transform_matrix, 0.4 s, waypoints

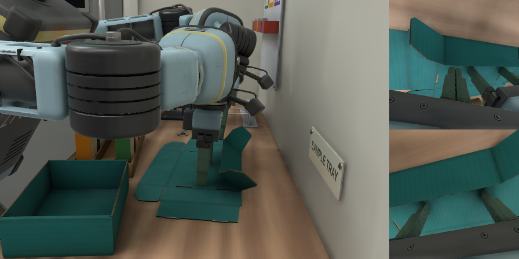R 480 -64 854, -5 0 -100, -5 -100 0, 95. L 507 49 890, -14 -32 -94, -5 -94 33, 0. Base. Camera 500 -756 1124, -5 96 -27, 100 6 2
right matrix: 0.997 -0.054 -0.050 0.480 -0.054 -0.999 0.003 -0.064 -0.050 0.000 -0.999 0.854; gripper: 0.095
left matrix: 0.989 -0.048 -0.138 0.507 -0.091 -0.942 -0.324 0.049 -0.114 0.333 -0.936 0.890; gripper: 0.000
base: 0.000 0.000 0.000

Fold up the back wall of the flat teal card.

right matrix: 0.994 -0.054 -0.099 0.483 -0.054 -0.999 0.004 -0.065 -0.099 0.002 -0.995 0.858
left matrix: 0.955 -0.190 -0.228 0.415 -0.229 -0.960 -0.159 0.050 -0.189 0.204 -0.961 0.901; gripper: 0.005
